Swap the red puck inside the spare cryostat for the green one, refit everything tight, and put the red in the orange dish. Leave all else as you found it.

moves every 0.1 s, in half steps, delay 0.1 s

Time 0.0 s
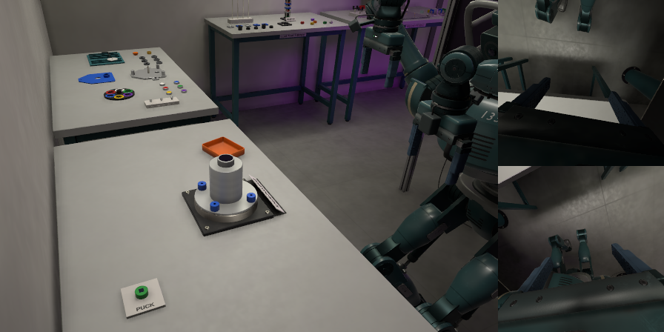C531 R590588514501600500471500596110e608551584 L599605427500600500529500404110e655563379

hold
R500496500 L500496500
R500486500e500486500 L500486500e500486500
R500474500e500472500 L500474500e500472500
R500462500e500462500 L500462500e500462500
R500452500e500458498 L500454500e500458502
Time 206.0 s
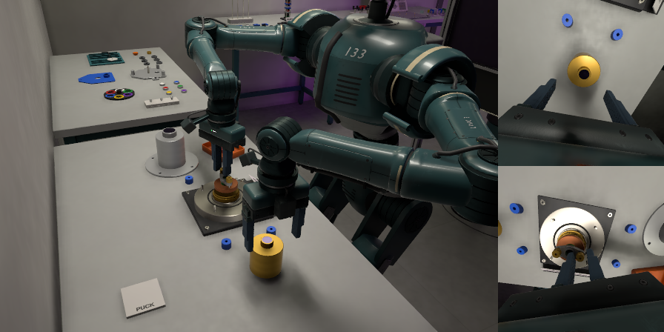C531 R488629455500600500420500560022e469563527 L515627393500600500592500540090e579568353

R500500500500486500478
R500500500500546500500
R500500500500590500500
R498500500500608500500e502492496
R498500500500612500500
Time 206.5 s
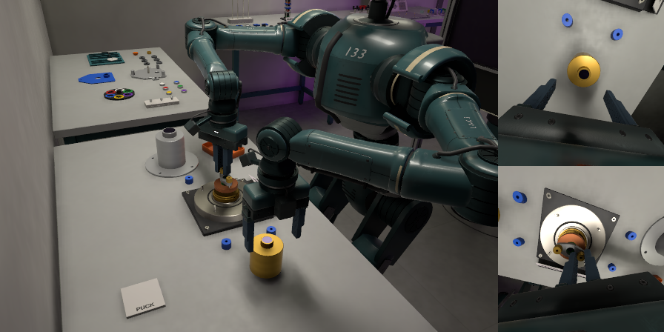C531 R488629455500600500424500565014e469563527 L515628393500600500592500540090e579568353

R498500500500614498500
R498500500500612498500
R498500500500612500500
R498500500500612500500
R498500500500610500500
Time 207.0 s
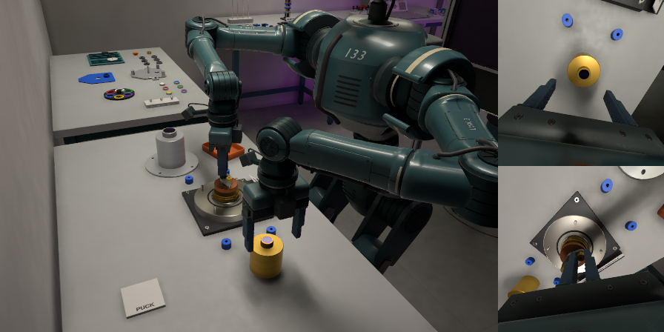C531 R488629455500600500518500598014e469563527 L515628393500600500592500540090e579569353

R498500500500612500500e500492500
R498500500500614500500
R498500502500612500500
R498500502500612500500
R498500502500612500500
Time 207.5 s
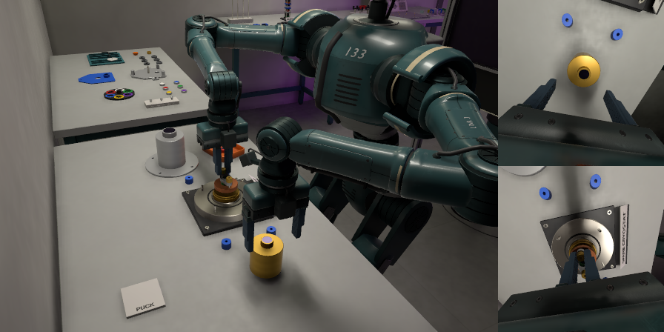C531 R488629455500600500594500535013e469562526 L515628393500600500592500540090e579568353

R498500502500614500500
R498500502500612500500e500494502
R498500502500612498500
R498500502500614498500
R498500502500612500500
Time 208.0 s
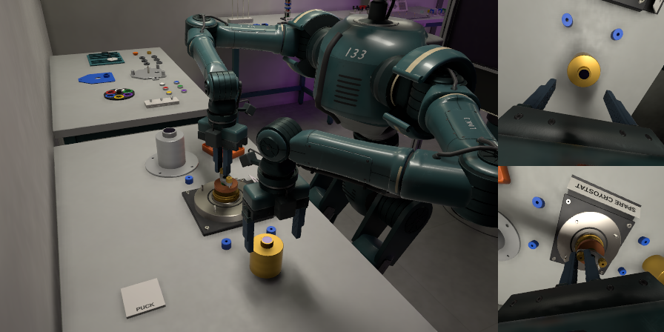C531 R488629455500600500577500437013e469561527 L515628393500600500592500540090e579568353

R498500500500612500500e502490496
R500500500500612500500
R500500500500612500500
R500500500500612500500
R500500500500606500500
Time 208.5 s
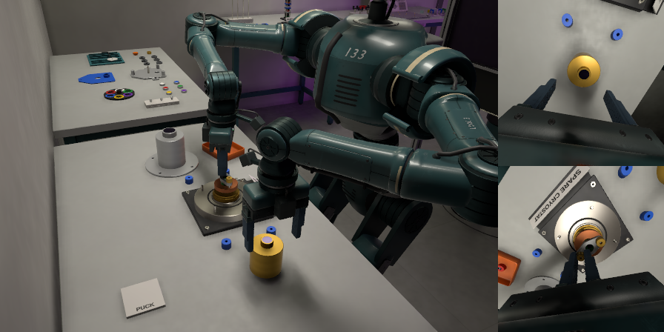C531 R488629455500600500474500403013e469560526 L515628393500600500592500540090e579568353

R500500500500568500500
hold
hold
hold
R500500500500498500510
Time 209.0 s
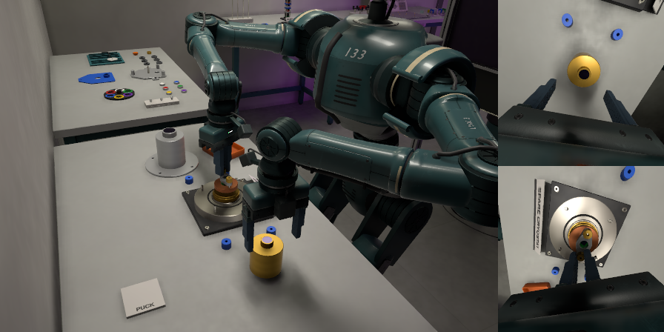C531 R488629455500600500438500421013e469560526 L515628393500600500592500540090e579568353

R500500500500488500508
R500500500500450500500
R500500500500412500500
R500500500500392500500e500500500
R498500500500388500500
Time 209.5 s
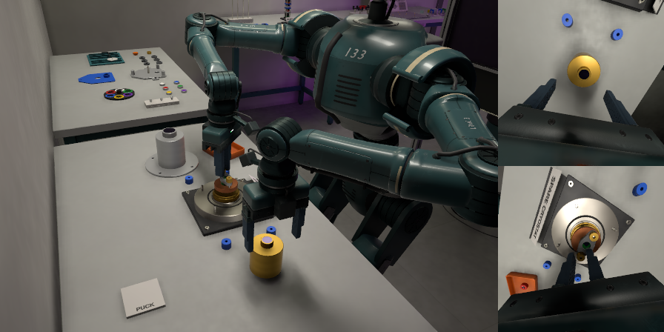C531 R488629455500600500479500402021e469560526 L515628393500600500592500540090e579568353

R500500500500388500500
R500502500500388500500
R500500500500386500500
R500500500500386500500e500498500
R500500500498388502500
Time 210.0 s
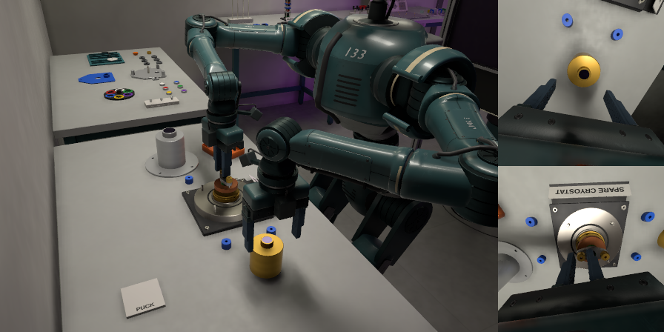C531 R488629455500600500567500425021e469561526 L515628393500600500592500540090e579568353

R500500500498388502500
R500500500500386500500
R500500500502388500500
R500500500500388500500
R500500500500388500500
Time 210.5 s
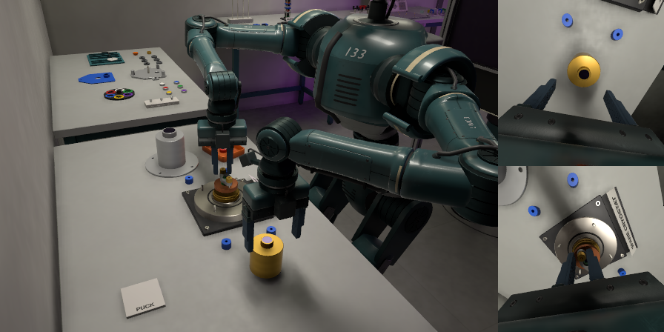C531 R488629455500600500598500520021e469562527 L515628393500600500592500540090e579568353

R500500500500390502500e500498500
R500500500500388502500
R500500500500386500500
R500500500500388500500
R500500500500390500500
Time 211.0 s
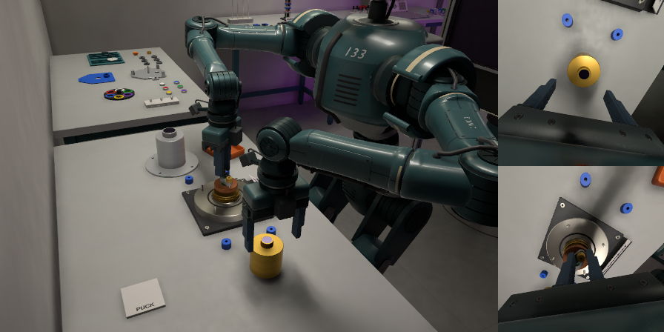C531 R488629455500600500521500598021e469563527 L515628393500600500592500540090e579568353

R500500500500390500500e502496496
R500500500500388502500
R500500500500388502500
R500500500500388500500
R500500500500396500500
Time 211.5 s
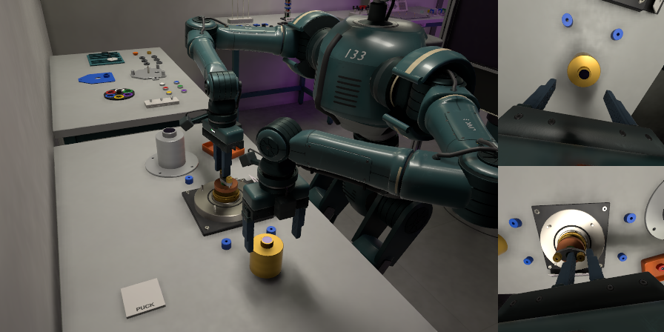C531 R488629455500600500434500575021e469563527 L515628393500600500592500540090e579569353

R500500500500436500500
R500500500500488500478
R500500500500546500500
R500500500500590500500e500492500
R498500500502610500500
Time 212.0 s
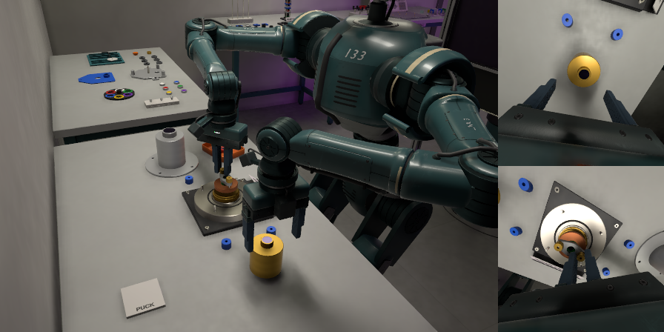C531 R488629455500600500413501548014e469564527 L515628393500600500592500540090e579569353

R498500500500612500500
R498500500500612500500
R498500500500610500500
R498500500500612500500
R498500500500614500500e500496500
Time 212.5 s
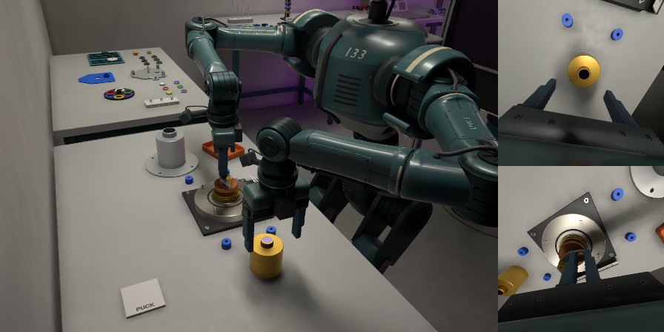C531 R488629455500600500506500600014e469563527 L515628393500600500592500540090e579568353

R498500500500614500500
R498500500500612500500
R498500500498612500500e500496502
R498500500498612500500
R498500500500612500500
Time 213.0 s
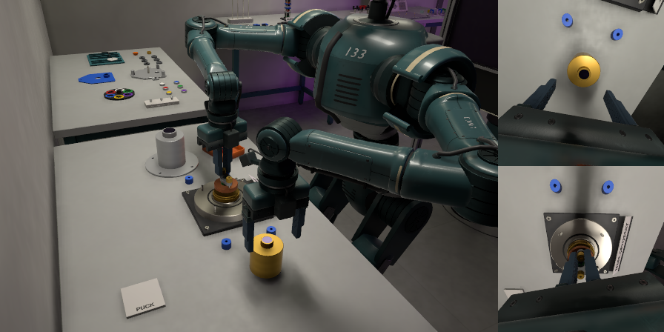C531 R488629455500600500584500554014e469562527 L515628393500600500592500540090e579568353

R498500500500612498500
R498500500500612500500e500490502
R498500500500612500500
R498500500500612500500
R498500500500614500500
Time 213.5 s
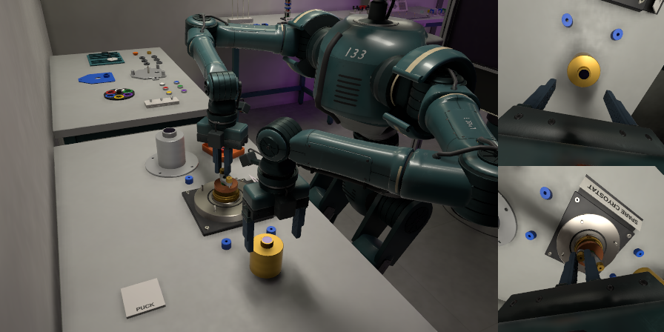C531 R488629455500600500583500445014e469561526 L515628393500600500592500540090e579568353

R498500500500612500500
R498500500500612500500
R498500500500612500500
R498500500500612500500e500490502
R498500500500612500500
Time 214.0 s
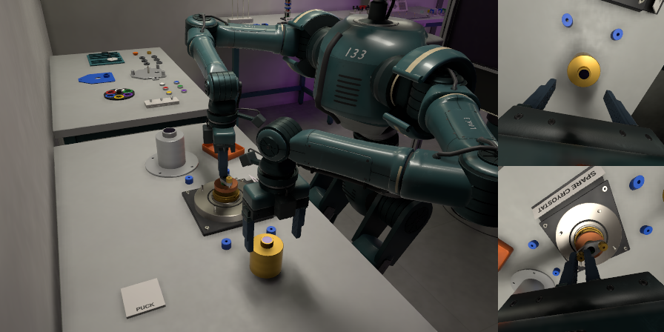C531 R488629455500600500505500400014e469561526 L515628393500600500592500540090e579568353

R498500500500606500500
R498500500500566500500
hold
R498500500500504500500
hold
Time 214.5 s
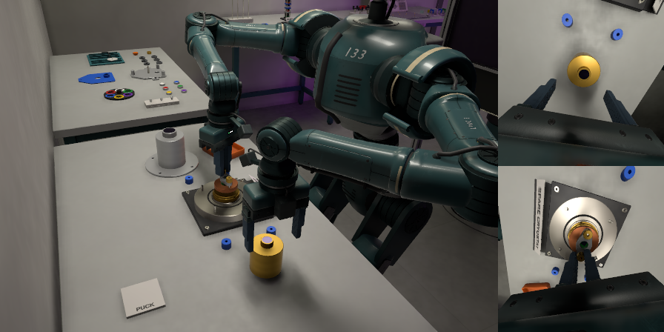C531 R488629455500600500438500421014e469560526 L515628393500600500592500540090e579568353

hold
R498500500500496500510
R500500500500488500508
R500500500500450500500
R502500500500410500500
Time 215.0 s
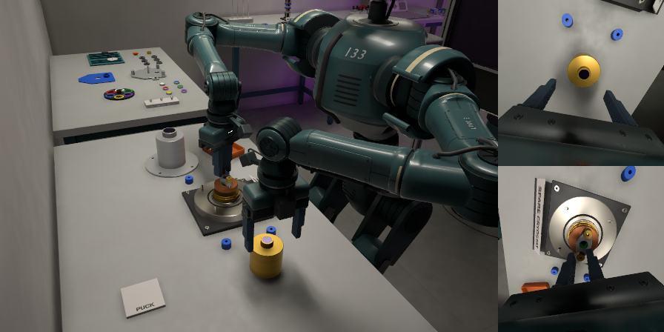C531 R488629455500600500445500417022e469560526 L515628393500600500592500540090e579568353

R500500500500392500500
R500500500500388500500
R500500500500388500500e500500500
R500500500500388502500
R500500500500386502500
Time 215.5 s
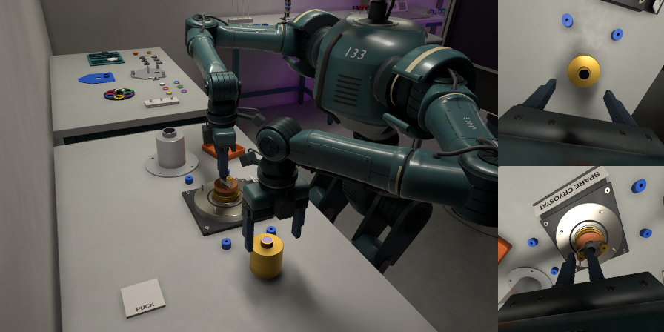C531 R488629455500600500530500405022e469561526 L515628393500600500592500540090e579568353

R500500500500386500500
R500500500500388500500
R500500500500388500500e500496502
R500500502500386500500
R500500500500388500500
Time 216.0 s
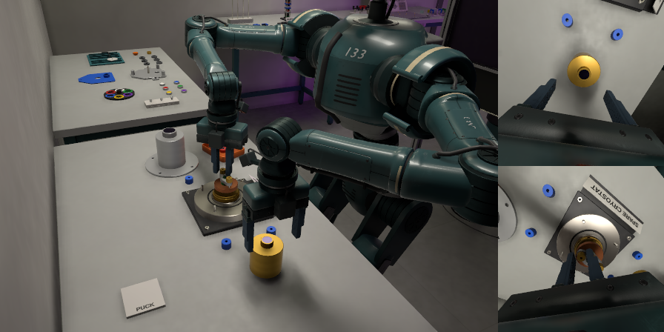C531 R488629455500600500598500479022e469561526 L515628393500600500592500540090e579568353

R500500500500386500500
R500500500500388502500
R500500500500388502500
R500500500500388500500
R500500500500388500500e500498500
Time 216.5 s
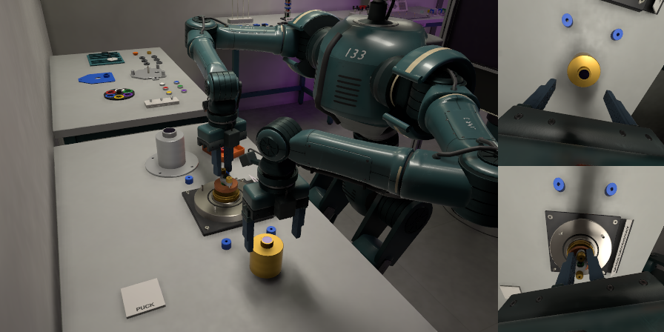C531 R488629455500600500559500581022e469563527 L515628393500600500592500540090e579569353

R500500500500390500500
R500500500500388500500
R500500500500386500500
R500500500500388502500
R500500500500388502500
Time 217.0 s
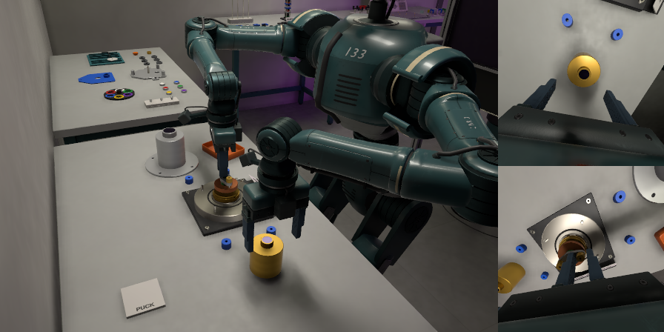C531 R488629455500600500470500595022e469563527 L515628393500600500592500540090e579568353

R500500500500388500500e500498500
R500500500500396500500
R500500500500436502500
R500500500500486500478
R500500500500546500500
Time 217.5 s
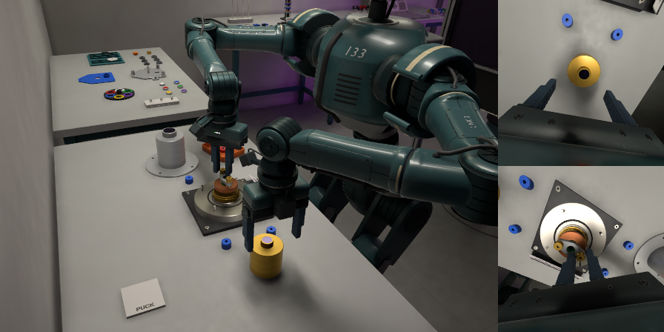C531 R488629455500600500407500536022e469563527 L515628393500600500592500540090e579568353

R500500500500590500500
R498500500500608500500
R498500500500610498500e502494496
R498500500500610498500
R498500500500612500500
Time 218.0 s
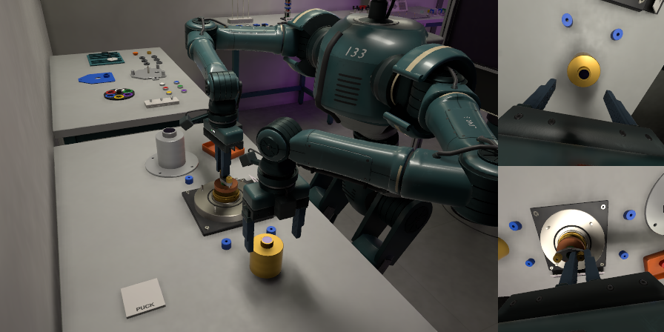C531 R488629455500600500455500589014e469563527 L515628393500600500592500540090e579568353

R498500500500612500500
R498500500500612500500
R498500500500614500500
R498500502500610500500e500492502
R498500502500610498500
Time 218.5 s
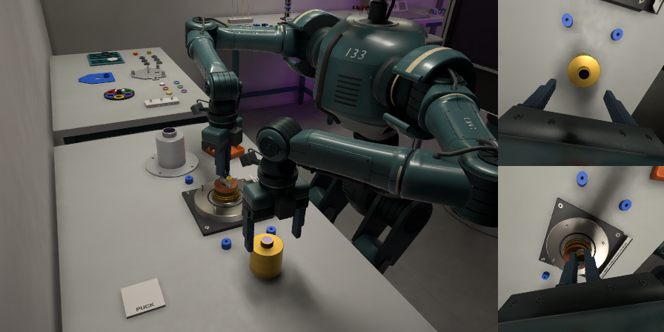C531 R488629455500600500555500584014e469563527 L515628393500600500592500540090e579568353

R498500502500610498500
R498500502500612500500
R498500502500612500500
R498500502500610500500
R500500502500610500500
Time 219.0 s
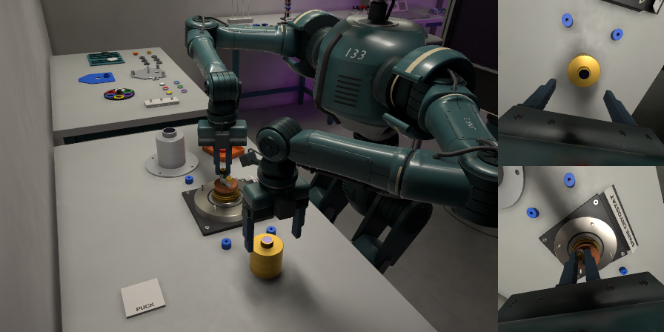C531 R488629455500600500600500496014e469562527 L515628393500600500592500540090e579569353

R500500502500612500500e500494500
R500500502500612498500
R500500502500612498500
R500500502500610498500e502494496
R498500500500598500500
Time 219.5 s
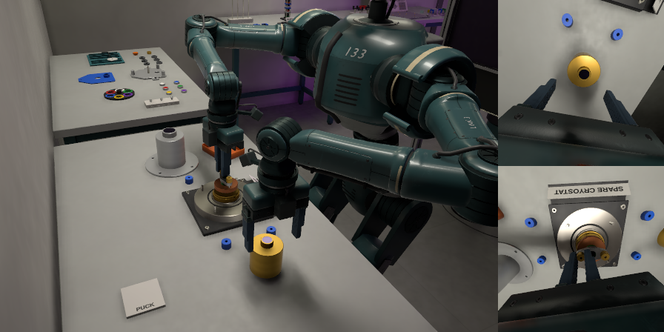C531 R488629455500600500539499408014e469561527 L515628393500600500592500540090e579568353

R498500500500584500500
R498500500500578500500
R500500500500570500500
R500500500500546500500
hold
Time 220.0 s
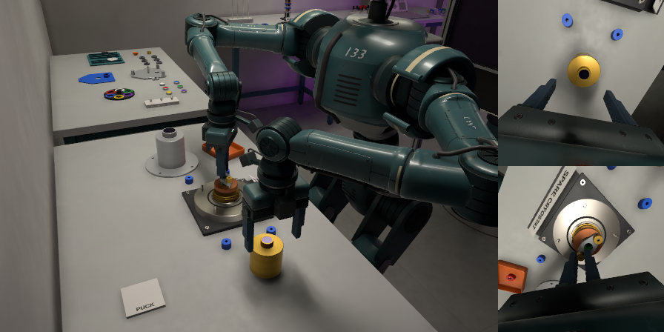C531 R488629455500600500473500404014e469560526 L515628393500600500592500540090e579568353

hold
hold
R500500500500536498500
R500500500500564498500
R500500500500548500500
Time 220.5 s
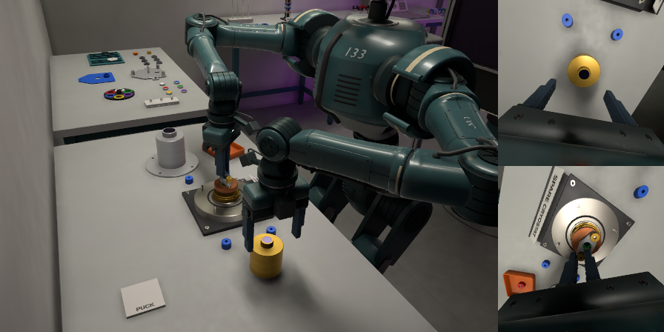C531 R488629455500600500457500410014e469560526 L515628393500600500592500540090e579568353

R500500500500518500500
hold
hold
R500500500500498500510
R500500500500488500509
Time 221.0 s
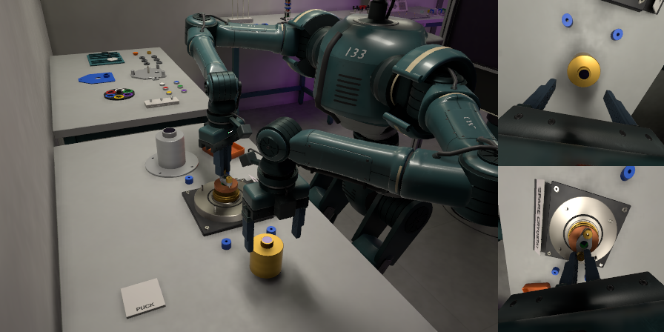C531 R488629455500600500439500421014e469561526 L515628393500600500592500540090e579568353

R500500500500452500500e500494502
R500500500500416500500
R500500500500398502500
R500500500500394502500
R500500500500392500500
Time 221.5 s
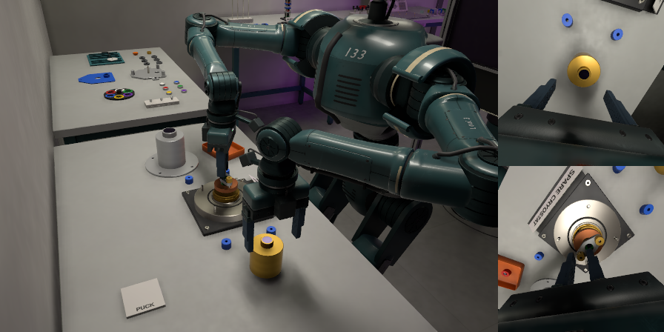C531 R488629455500600500507500400022e469561526 L515628393500600500592500540090e579568353

R500500500500394500500
R500500500500394500500
R500500500500404500500e500500500
R500500500500440500500
R500500500500486500478
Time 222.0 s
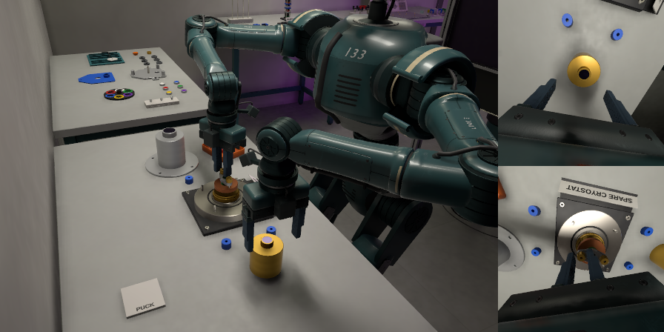C531 R488629455500600500579500439022e469561527 L515628393500600500592500540090e579568353

R500500500500538500500
R500500500500578500500
R500500500500594500500
R500500500500594500500
R500500500500586500500e500490502
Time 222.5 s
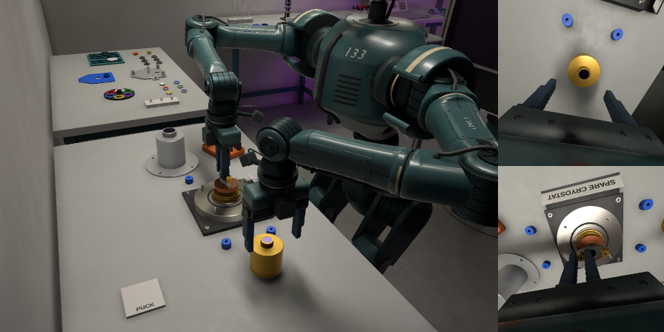C531 R488629455500600500528500404014e469561526 L515628393500600500592500540090e579568353

R500500500500580500500
R500500500500578500500
R500500500500570500500
R498500500500544500500
hold
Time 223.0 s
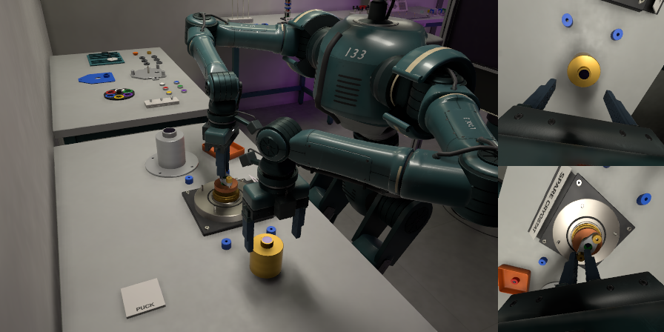C531 R488629455500600500469500405014e469560526 L515628393500600500592500540090e579568353

hold
hold
R500500500500536500500
R500500500500564500500
R500500500500548500500
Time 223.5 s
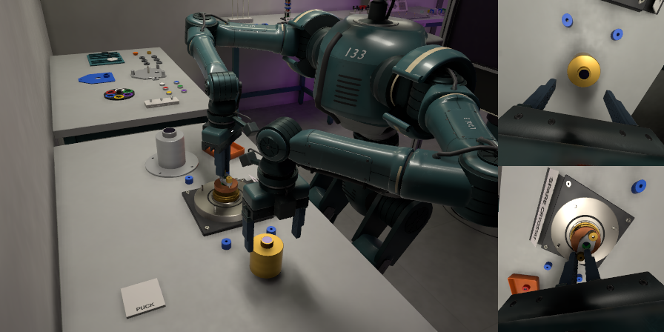C531 R488629455500600500450500413014e469560526 L515628393500600500592500540090e579568353

R500500500498518500500
hold
hold
R500500500500500500510
R500500500500500500508
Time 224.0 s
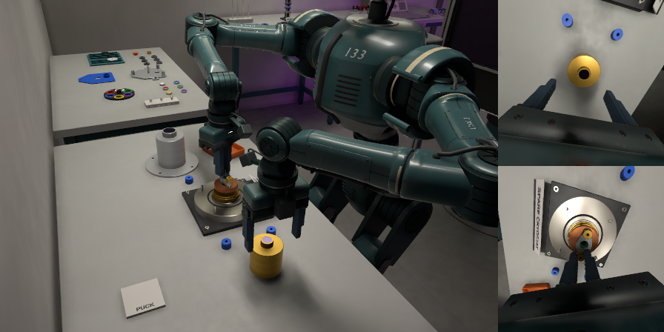C531 R488629455500600500438500421013e469560526 L515628393500600500592500540090e579568353

hold
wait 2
R500492500500498500500
R500484500500492500500
R504480496500470500500
R505482490500444500500
